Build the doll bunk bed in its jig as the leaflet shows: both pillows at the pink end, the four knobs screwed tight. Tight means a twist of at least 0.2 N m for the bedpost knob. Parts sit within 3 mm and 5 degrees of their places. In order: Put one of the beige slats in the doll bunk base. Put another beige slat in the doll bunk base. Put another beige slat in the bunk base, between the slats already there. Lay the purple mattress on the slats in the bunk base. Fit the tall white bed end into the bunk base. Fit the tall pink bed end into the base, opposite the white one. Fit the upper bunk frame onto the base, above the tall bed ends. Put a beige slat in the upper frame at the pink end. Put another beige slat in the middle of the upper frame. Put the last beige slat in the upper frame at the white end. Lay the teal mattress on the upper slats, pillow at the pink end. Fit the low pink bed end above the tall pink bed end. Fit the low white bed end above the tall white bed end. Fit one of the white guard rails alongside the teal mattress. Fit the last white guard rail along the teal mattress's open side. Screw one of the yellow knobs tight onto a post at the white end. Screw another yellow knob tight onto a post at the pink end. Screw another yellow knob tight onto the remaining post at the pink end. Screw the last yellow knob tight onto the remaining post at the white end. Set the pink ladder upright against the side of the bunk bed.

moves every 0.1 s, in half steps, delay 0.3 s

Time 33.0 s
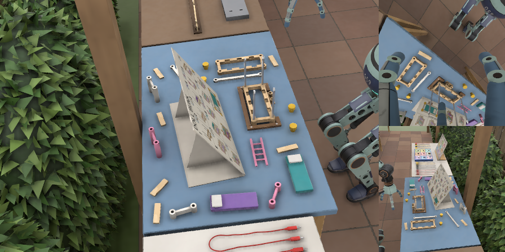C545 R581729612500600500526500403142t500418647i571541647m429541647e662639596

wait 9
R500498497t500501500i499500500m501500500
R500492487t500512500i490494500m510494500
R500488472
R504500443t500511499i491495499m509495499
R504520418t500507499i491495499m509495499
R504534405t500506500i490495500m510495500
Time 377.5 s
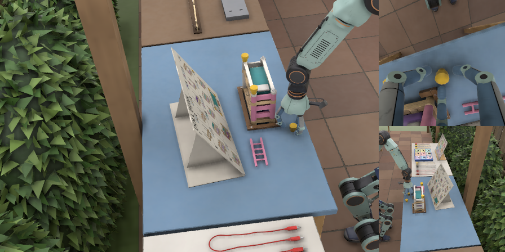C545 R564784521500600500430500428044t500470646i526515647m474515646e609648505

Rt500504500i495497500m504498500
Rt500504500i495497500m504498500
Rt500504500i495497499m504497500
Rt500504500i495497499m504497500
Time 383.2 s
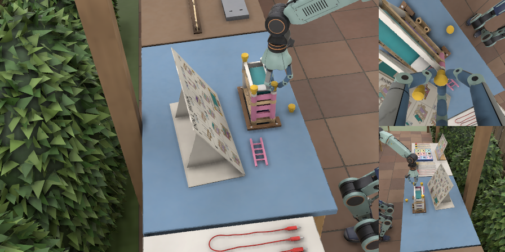C545 R548745533500600500527500404020t500481646i514508646m483509646e619641504

R498504501498612501500
R498502501497612500500
R497504500499610498500
R498504501500612500500
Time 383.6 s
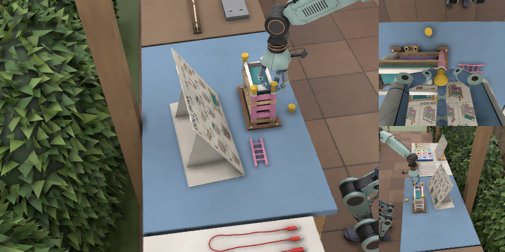C545 R547745532499600500438500421020t500481646i514508646m483509646e619641504

R498504501498612501500
R498504501498612501500
R498504501498614501500
R498504501498612501500
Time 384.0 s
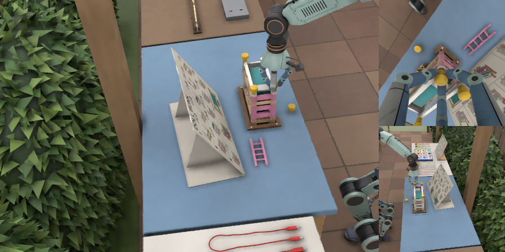C545 R547745532500600501400500491020t500481646i514508646m483510646e619641504

R500504503497612500500
R500504503499614498500
R500504503500614500500
R500504503500612500500
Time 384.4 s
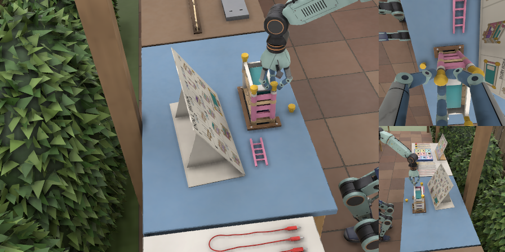C545 R547745533499600500426499568020t500481646i514508646m483509646e619641505

R500504503498612501500i489494495m511491494
R501504502498610501500
R501504502500614500500
R501504502500612500500
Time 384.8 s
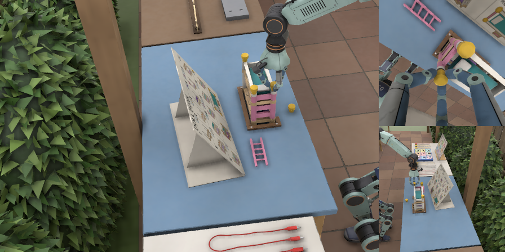C545 R547745533500600500500500600020t500481646i514508646m483509646e618641505

R500504500500610500500
R500504500500612500500
R500504500500610500500
R500504500500600500500
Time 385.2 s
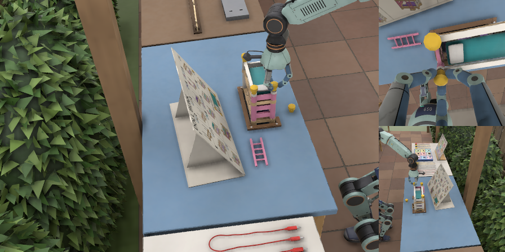C545 R547745533500600500574500567020t500481646i514508646m483509646e619641505

R500504500500584500500
R500504500500552500500
hold
hold
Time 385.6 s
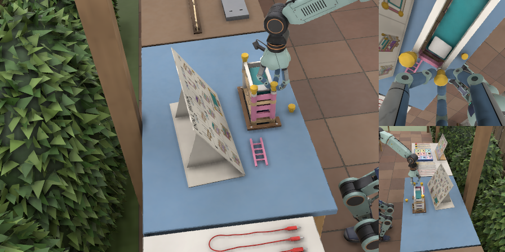C545 R547745533500600500600500505020t500481646i514508646m483509646e619641505

hold
R500504500500496500500t500505498i494497497m506496497
R498504501500486500500t500501500i499500500m501500500
R498502501500464500500t500498500i502501500m498501500
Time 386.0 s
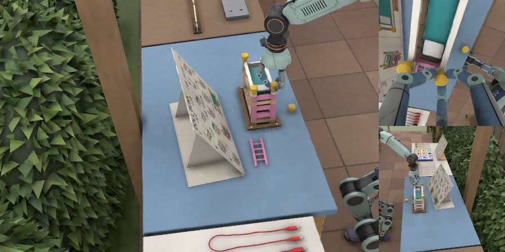C545 R547745533500600500598500483020t500481646i514508646m483509646e619641505

R498502501500442500500t500496500i504501500m497502500
R499500498500414500500
R499498498502394499500
R499496498503384500500i503502500
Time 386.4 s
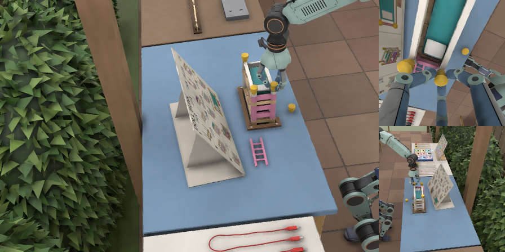C545 R547745533500600500600500495023t500480646i514510646m481510646e619641505

R499498498500384500500i503502500
R500498500500384500500
R500500500500384500500t500499501i502501501m499501501
R500500500500384500500
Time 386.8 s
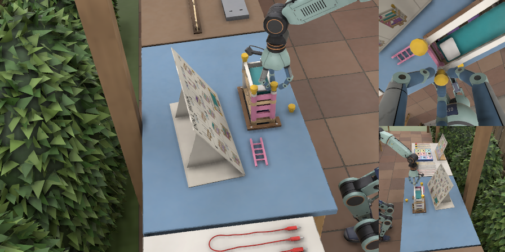C545 R547745533500600501570500572030t500477646i518511646m479512646e619641505

R502500499502386499500
R500500500502384499500
R500500500500380500500
R500500500500382500500
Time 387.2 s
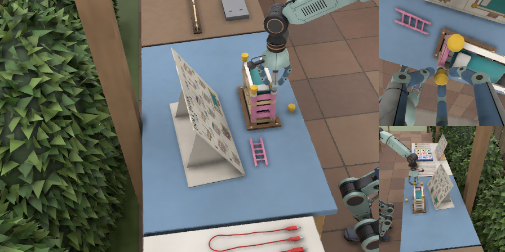C545 R547745533500600500491500600033t500476647i521512647m479512647e619641505

R500500500500384500500
R499500498502386499500
R500500500502384499500
R500500500502382499500
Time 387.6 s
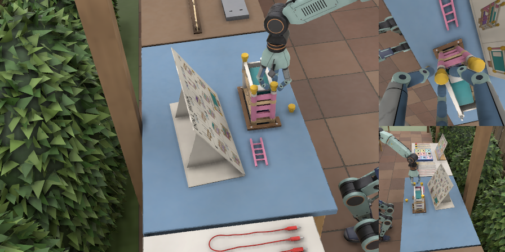C545 R547745533499600500417500556033t500475647i521512647m478513647e619641505

R500500500500384500500
R502500499500386500500
R502500499502382499500
R500500500502380499500
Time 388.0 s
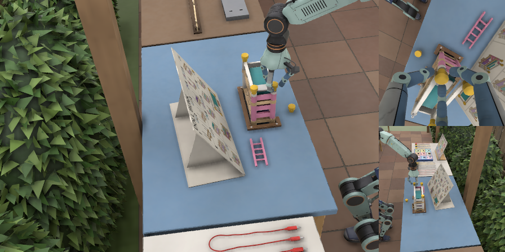C545 R547745533500600500401500483033t500475647i521512647m478513647e619641505

R500500500502382499500
R500500500500384500500
R500500500500382500500
R500500500502384499500
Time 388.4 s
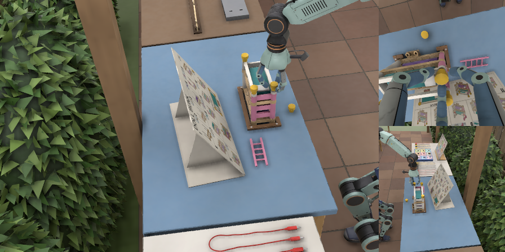C545 R547745533500600500459500409033t500475647i521512647m478513647e619641505

R500500500502384499500
R500500500500396500500
R501500502500412500500
R501500502500446500500
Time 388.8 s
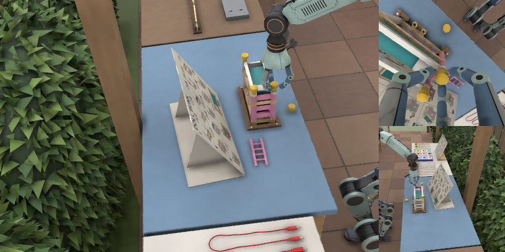C545 R547745533500600500533500406033t500475647i521512647m478513647e619641505

R500500500
hold
hold
Rt500506500i495497500m505497500
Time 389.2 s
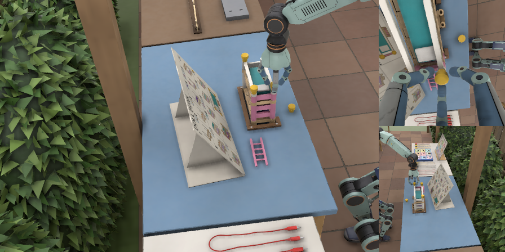C545 R547745533500600500583500444033t500475647i521512647m478513647e619641505

R500500500500504500500
R500500500500506500500t500506500i495497500m505497500
R500500500500506500500t500501500i495497500m505497500
R500500500500506500500t500502499i498499499m501499499
R500500500500510500500t500506498i493496497m506496497
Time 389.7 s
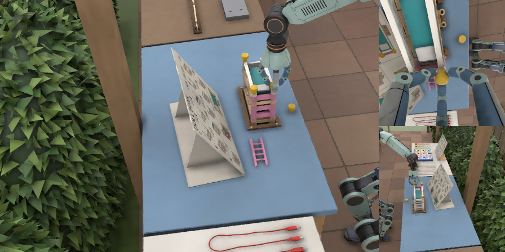C545 R547745533500600500581500442025t500480647i518510647m482511647e619641505

R500500500500528500500t500511496i489493494m511494494
R500500500500550500500t500513494i485492492m514491492
R502500499500580500500
R502500499500606500500
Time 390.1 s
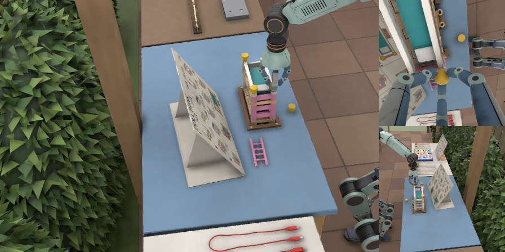C545 R547745533500600500577500436022t500481647i517509647m483510647e619641505

R500500500498616501500
R499500498498616501500
R499502498500618500500
R499502498500618500500
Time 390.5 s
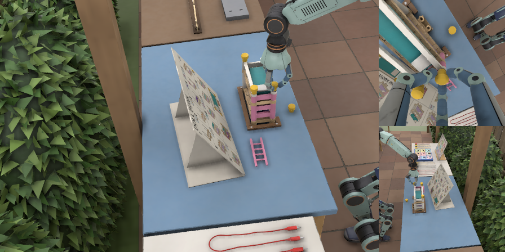C545 R547745533500600500523500403021t500481647i516509647m484510646e619641505

R500502500500618500500
R500502500498616501500
R498502501498616501500
R498502501498614501500
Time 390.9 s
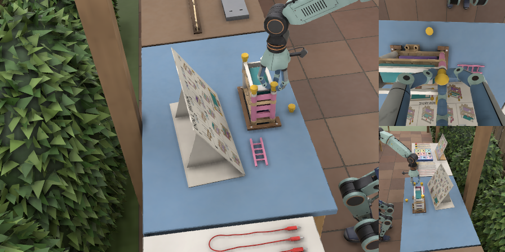C545 R547745533500600500439500420021t500481647i516509647m485510646e619641505

R498502501500616500500m512490493
R498502501500616500500
R498502501498616501500
R498502501498616501500
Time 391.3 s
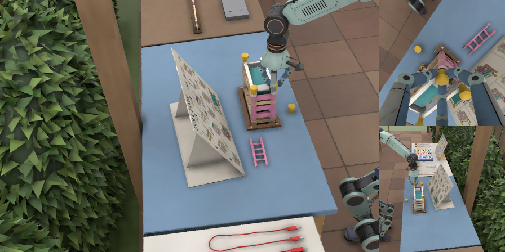C545 R547745533500600500400500495021t500481647i516509647m485510646e619641505

R498502501500616500500
R498502501500618500500
R501502502498616501500
R501502502498616501500
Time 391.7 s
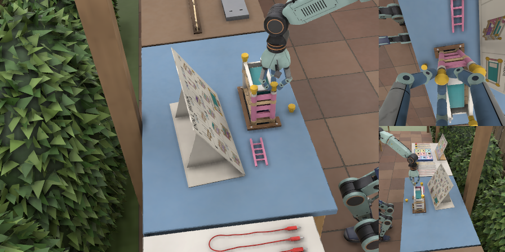C545 R547745533500600500424500565021t500481647i516509647m484509646e619641505

R500502500500616500500
R500502500500616500500
R500502500500618500500
R501502502500618500500
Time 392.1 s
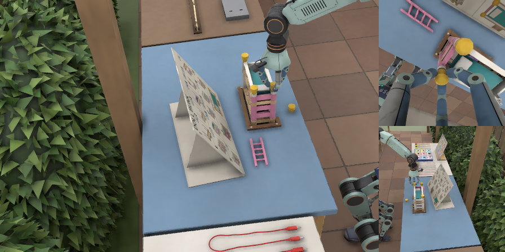C545 R547745533500600500512501599021t500481647i516509646m484509646e619641505

R500502500500616500500
R500502500500614500500
R500502500500604500500
R500502500500588500500
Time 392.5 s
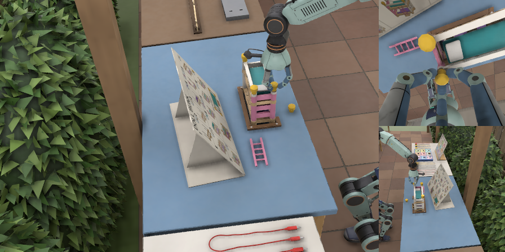C545 R547745533500600500584500554021t500481647i516509646m484509646e619641505

R500502500500552500500
hold
R500502500500502500500
hold
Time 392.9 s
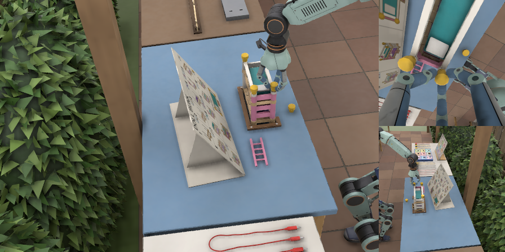C545 R547745533500600500599500486021t500481647i516509646m484509646e619641505

Rt500509497i489495495m509493496
R500502500500494500500t500503499i496498499m503497499
R500502500500484500500t500499500i501500500m499500500
R500502500500464500500t500497500i503501500m497502500
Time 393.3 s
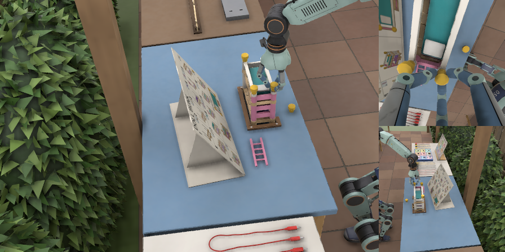C545 R547745533500600500598500483021t500481647i516509646m484509646e619641505

R500500500500440500500t500495500i504502500m496503500
R500500500502412499500
R500498500502394499500i503502500
R500498500500386500500
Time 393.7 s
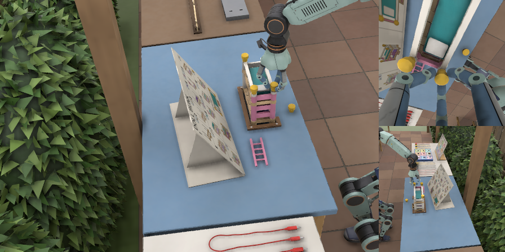C545 R547745533500600500600500509027t500478647i518511647m481511647e619641505

R500498500500384500500
R500500500500382500500
R500500500500382500500
R498500501500384500500
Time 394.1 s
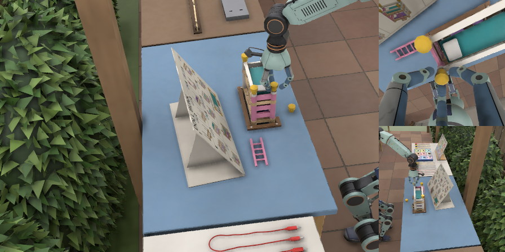C545 R547745533500600500561500579033t500475647i521512647m479512647e619641505

R498500501502386499500
R500500500502382499500
R500500500500384500500
R500500500500382500500
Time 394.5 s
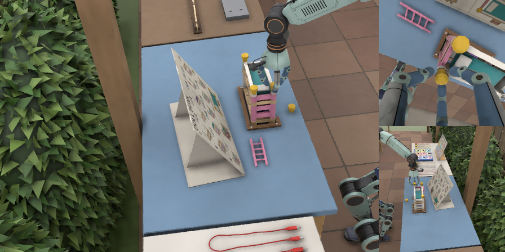C545 R547745533500600500489500599033t500475647i521512647m479512647e619641505

R500500500500382500500
R500500500502386499500
R500500500502386499500
R500500497500384500500
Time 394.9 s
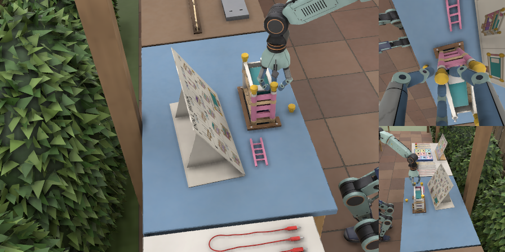C545 R547745533500600500411500546033t500475647i521512647m479512647e619641505

R502500499500384500500
R500500500502384499500
R500500500502382499500
R500500500500382500500
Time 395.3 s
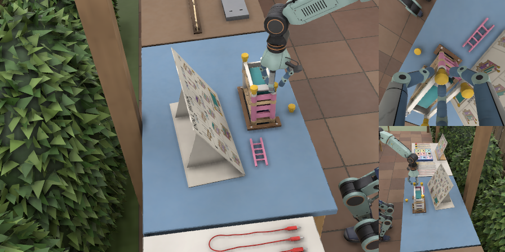C545 R547745533500600500408500462033t500475647i521512647m479512647e619641505

R500500500500382500500
R500500500502386499500
R500500500502382499500
R500500500500382500500
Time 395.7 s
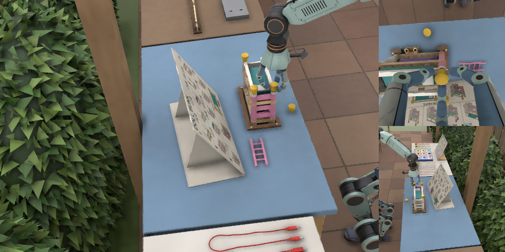C545 R547745533500600500470500405033t500475647i521512647m479512647e619641505

R501500502500388500500
R501500502500398500500
R500500500501410502500
R500500500501448502500
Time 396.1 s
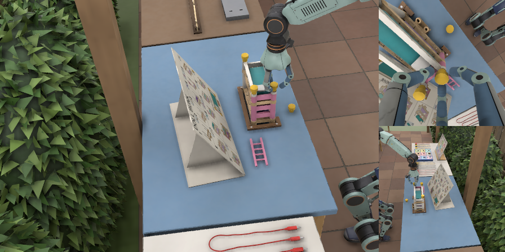C545 R547745533500600500553500415033t500475647i521512647m479512647e619641505

R502500499500482500500
hold
R500500500500500500500
Rt500506500i495497500m505497500
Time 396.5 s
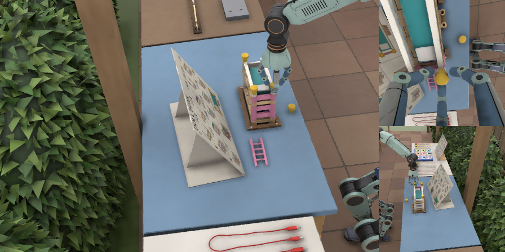C545 R547745533500600500583500444033t500475647i521512647m479512647e619641505

R500500500500502500500
R500500500500504500500t500506500i495497500
R500500500500504500500t500501500i495497500m505497500
R500500500500506500500t500503499i498499499m502499499
R500500500500508500500t500507497i493496496m507496496
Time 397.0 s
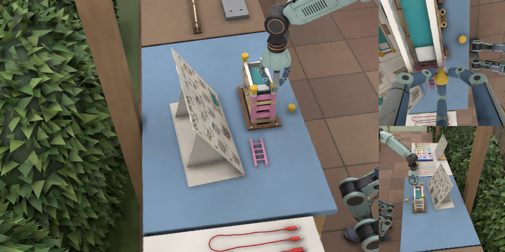C545 R547745533500600500583500444024t500480647i517510647m483510647e619641505

R500500500500512500500t500511495i489493493m511493493
R500500500500528500500t500513494i485492492m514491492
R500500500500550500500
R500500500500580500500i486492493
